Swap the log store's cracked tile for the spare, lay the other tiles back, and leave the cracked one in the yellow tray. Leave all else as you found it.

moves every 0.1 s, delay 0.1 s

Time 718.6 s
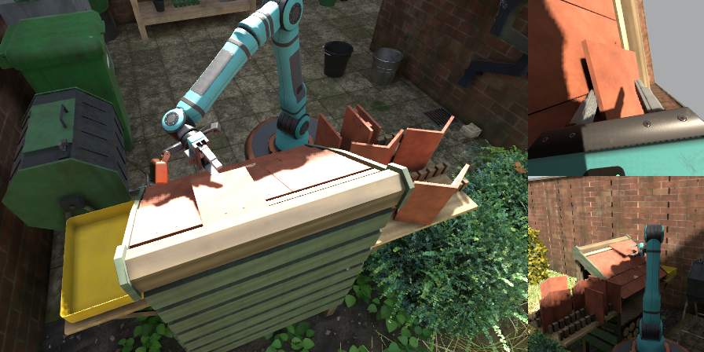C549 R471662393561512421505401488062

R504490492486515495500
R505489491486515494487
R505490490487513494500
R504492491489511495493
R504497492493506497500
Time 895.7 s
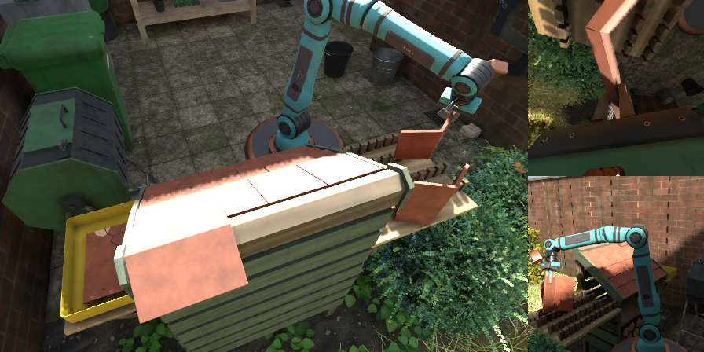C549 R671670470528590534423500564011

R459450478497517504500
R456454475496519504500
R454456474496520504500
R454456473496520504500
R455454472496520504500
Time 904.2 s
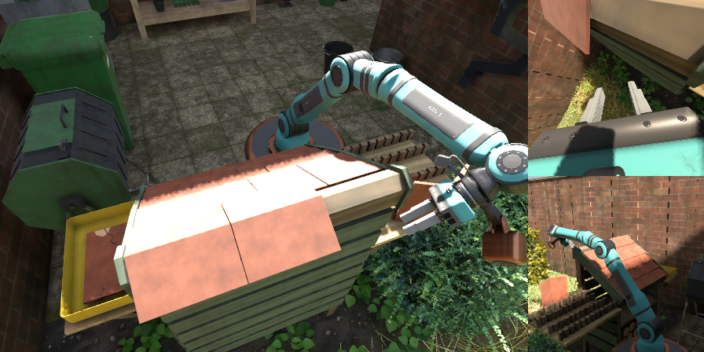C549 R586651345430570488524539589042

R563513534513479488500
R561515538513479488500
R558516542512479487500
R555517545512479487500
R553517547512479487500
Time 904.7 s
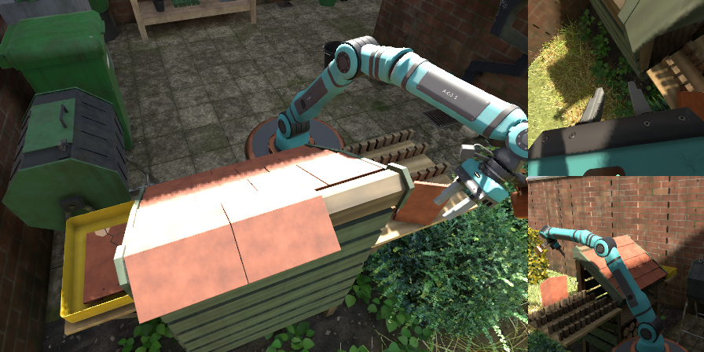C549 R616658362449585484496516599042

R550518549512479488500
R548519550512479488500
R547519552512479488500
R546520552511479487500
R546520553511478487500
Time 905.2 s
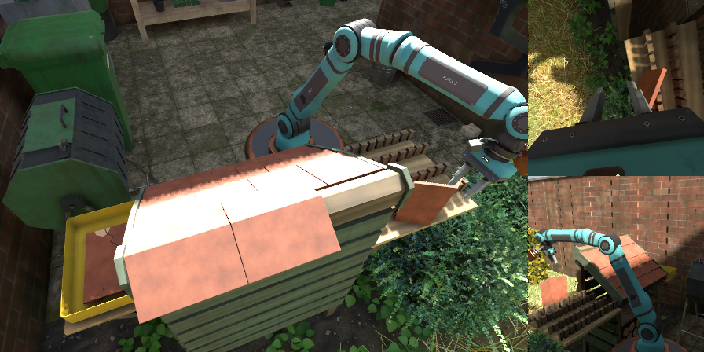C549 R640667384471595488463500593042

R545519554510478487500
R544519555510478487500
R542519553509479487500
R535519544507483489500
R526518534505487491500
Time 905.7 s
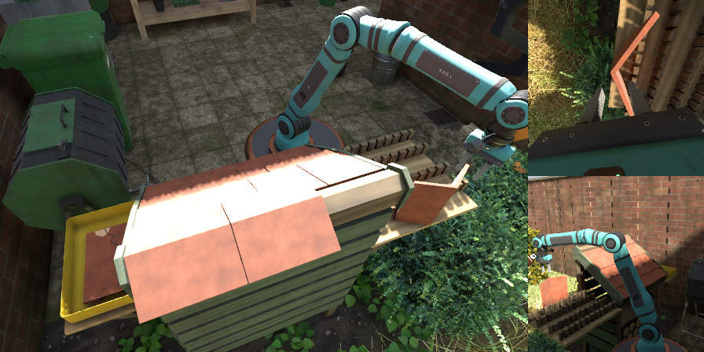C549 R661677409493600498432497573042

R515515521504492494500
R507512512
R502507505501499498500
R501503503
hold
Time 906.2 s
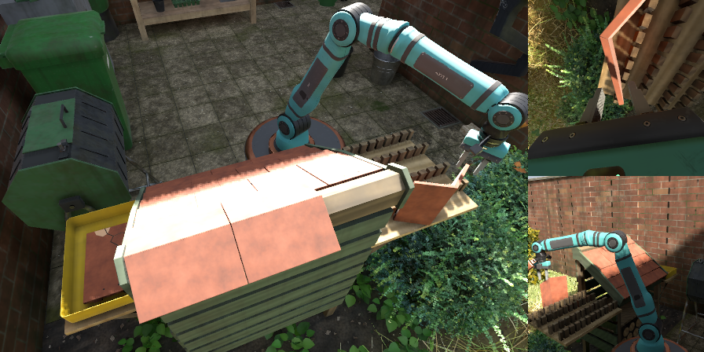C549 R669684419502600503423500563042

R500499501500500500500
hold
R500499502
R501501504
R502509505
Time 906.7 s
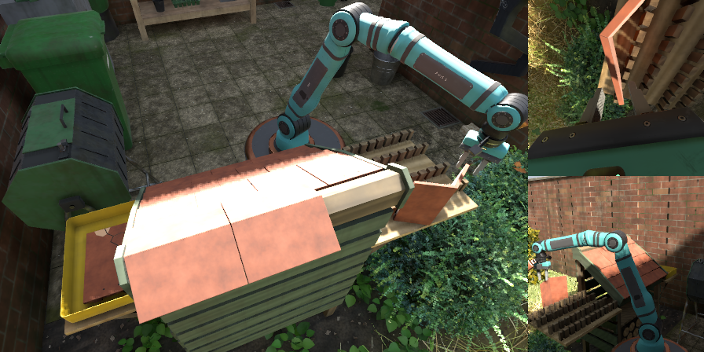C549 R669685419502600503423500563042

R502522504
R500530502500500500494
R499530501
R499522501500500500489
R500513501
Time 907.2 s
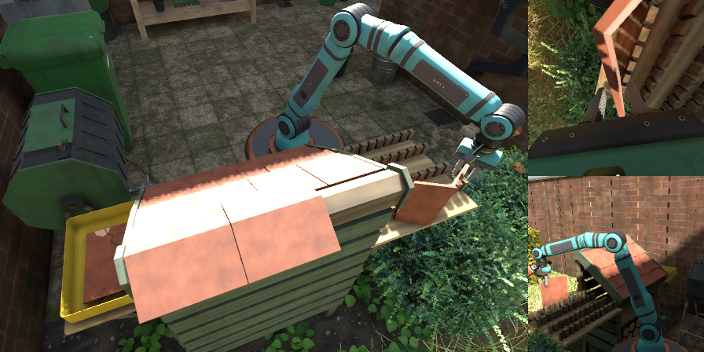C549 R670695420502600503423500563036

R500505501
hold
hold
R500498501499500500494
R500499501
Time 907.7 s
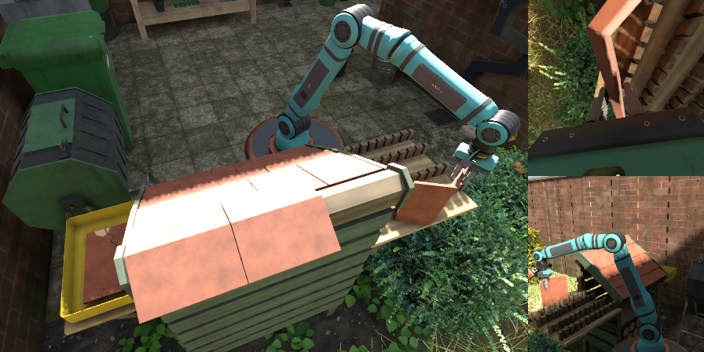C549 R670699420502600503423500563028

hold
hold
R499498501500500500478
hold
hold
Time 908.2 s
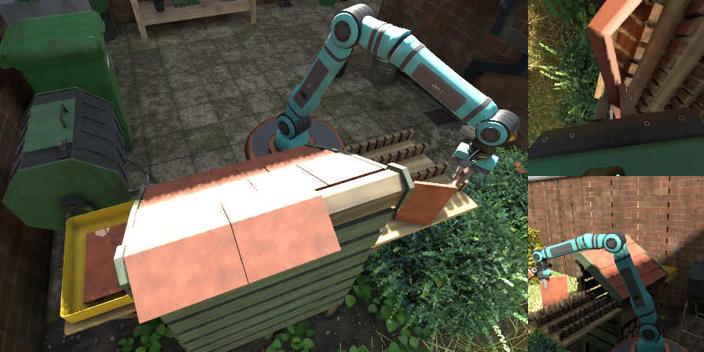C549 R670699420502600502423500563011

hold
R500498501
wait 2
R494491494505500496500
R487484486509499492500
R480478478513500488500
R477477475514500487500
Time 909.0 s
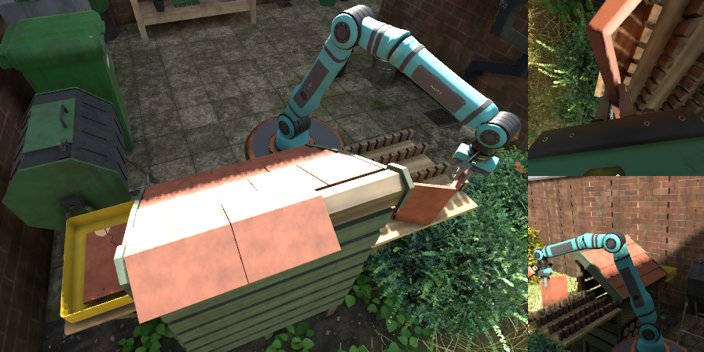C549 R668697418506599509422499563011

R476475473514500488500
R478472474512500489500
R483463481508500492500
R487450488505500496500
R492443494502500499500
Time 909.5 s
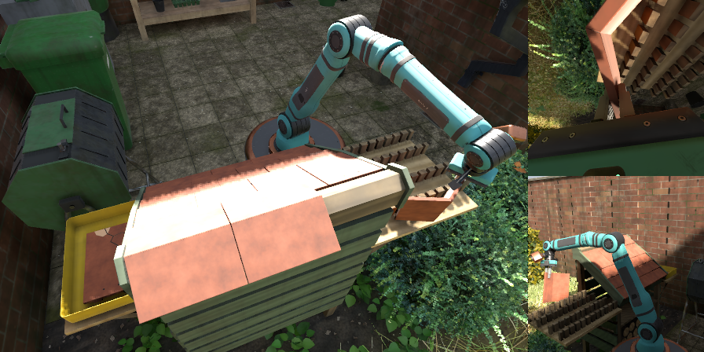C549 R659685406526591531423501563011

R494442496500501499500
R489441498497507500500
R481440500494515500500
R475441502492521501500
R472443504491523501500
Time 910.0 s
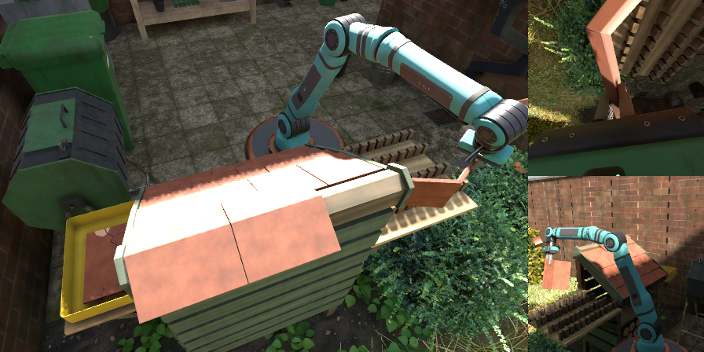C549 R654660403531591528429502570011

R472445504492523501500
R473443504491523501500
R473440504491524502500
R473436504491524502500
R472434504491523502500
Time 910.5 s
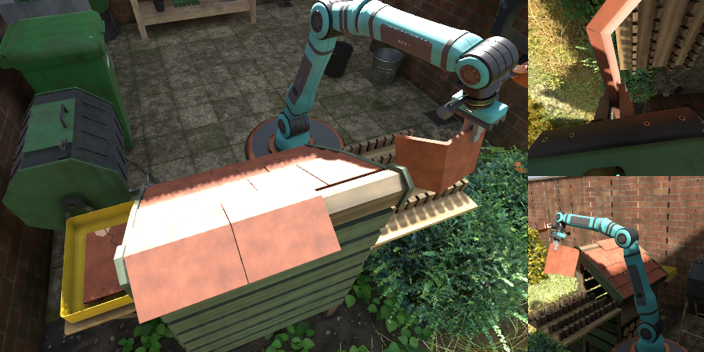C549 R641634404536593502461513591011

R471434503491523502500
R470436502491523503500
R468439501491524503500
R465444499490523504500
R463450497490523504500
